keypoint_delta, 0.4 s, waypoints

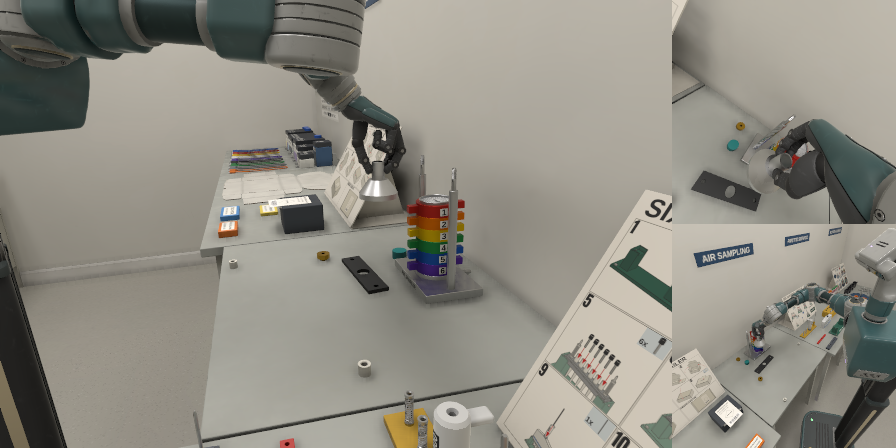R 70 161 836, 0 100 0, 98 0 19, 17, tips 15 32 123, 24 63 125, 6 64 124, -10 42 56, -22 42 51. Base. Camera 388, -2 31 95, 100 5 0

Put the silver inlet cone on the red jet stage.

R574468456515500501486500496t501515495i499492498m500493498r500500500l501499500
